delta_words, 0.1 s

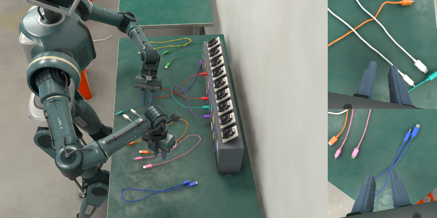R -43 1250 980, 4 100 6, 84 0 -54, 24. L -106 1354 1334, -10 89 -45, -98 0 21, 21. Base. Camera 1427, -2 72 69, 100 2 0

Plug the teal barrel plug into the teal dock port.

R right 0 L left 22 down 1 away 4 cw 10
